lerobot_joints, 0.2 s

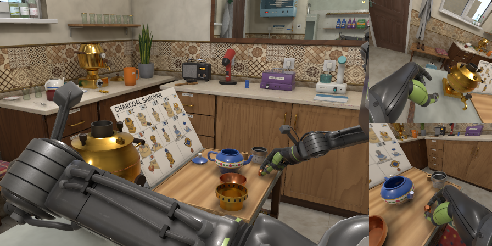R joints -40 39 1 120 -23 -52 134, 322 -410 788, 62 16 -77, 24 -97 0, 5, tips 15 33 124, 17 62 125, 7 43 67, -9 40 59, -21 39 53. L joints 44 56 -35 78 105 -49 20, 592 295 1035, 7 -81 -58, -100 -9 0, 24, tips 15 -20 124, 15 -74 125, 7 -44 74, -10 -40 66, -22 -39 59. Torso joints 461. Base. Camera 250 688 1279, 30 -91 -28, -95 -32 0
{"right_j1.pos": -40.1, "right_j2.pos": 39.2, "right_j3.pos": 0.7, "right_j4.pos": 119.6, "right_j5.pos": -22.9, "right_j6.pos": -52.5, "right_j7.pos": 133.7, "right_grip.pos": 5, "right_thumb_x.pos": 15.4, "right_thumb_y.pos": 32.7, "right_thumb_z.pos": 124.0, "right_index_x.pos": 17.0, "right_index_y.pos": 62.1, "right_index_z.pos": 125.3, "right_middle_x.pos": 6.7, "right_middle_y.pos": 43.4, "right_middle_z.pos": 67.1, "right_ring_x.pos": -9.5, "right_ring_y.pos": 40.0, "right_ring_z.pos": 59.0, "right_little_x.pos": -21.0, "right_little_y.pos": 39.3, "right_little_z.pos": 53.4, "left_j1.pos": 44.2, "left_j2.pos": 56.2, "left_j3.pos": -34.7, "left_j4.pos": 78.3, "left_j5.pos": 104.9, "left_j6.pos": -48.6, "left_j7.pos": 19.6, "left_grip.pos": 25, "left_thumb_x.pos": 15.0, "left_thumb_y.pos": -19.6, "left_thumb_z.pos": 124.1, "left_index_x.pos": 15.1, "left_index_y.pos": -74.3, "left_index_z.pos": 125.4, "left_middle_x.pos": 6.6, "left_middle_y.pos": -43.7, "left_middle_z.pos": 73.9, "left_ring_x.pos": -9.7, "left_ring_y.pos": -40.1, "left_ring_z.pos": 66.1, "left_little_x.pos": -21.7, "left_little_y.pos": -39.2, "left_little_z.pos": 59.3, "t1.pos": 461.1, "forward.pos": 0.0, "left.pos": 0.0, "turn_left.pos": 0.0}

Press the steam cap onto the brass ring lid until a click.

{"right_j1.pos": -39.5, "right_j2.pos": 40.1, "right_j3.pos": 0.1, "right_j4.pos": 123.8, "right_j5.pos": -21.3, "right_j6.pos": -57.1, "right_j7.pos": 132.2, "right_grip.pos": 0, "right_thumb_x.pos": 17.3, "right_thumb_y.pos": 52.4, "right_thumb_z.pos": 116.6, "right_index_x.pos": 19.3, "right_index_y.pos": 41.3, "right_index_z.pos": 117.3, "right_middle_x.pos": 6.6, "right_middle_y.pos": 43.4, "right_middle_z.pos": 64.8, "right_ring_x.pos": -9.5, "right_ring_y.pos": 41.1, "right_ring_z.pos": 56.9, "right_little_x.pos": -21.0, "right_little_y.pos": 40.6, "right_little_z.pos": 52.1, "left_j1.pos": 44.3, "left_j2.pos": 56.2, "left_j3.pos": -34.7, "left_j4.pos": 78.2, "left_j5.pos": 104.9, "left_j6.pos": -48.7, "left_j7.pos": 19.6, "left_grip.pos": 25, "left_thumb_x.pos": 15.1, "left_thumb_y.pos": -19.7, "left_thumb_z.pos": 124.1, "left_index_x.pos": 15.3, "left_index_y.pos": -74.2, "left_index_z.pos": 125.5, "left_middle_x.pos": 6.6, "left_middle_y.pos": -43.7, "left_middle_z.pos": 74.0, "left_ring_x.pos": -9.7, "left_ring_y.pos": -40.1, "left_ring_z.pos": 65.9, "left_little_x.pos": -21.5, "left_little_y.pos": -39.1, "left_little_z.pos": 59.3, "t1.pos": 460.8, "forward.pos": 0.0, "left.pos": 0.0, "turn_left.pos": 0.0}
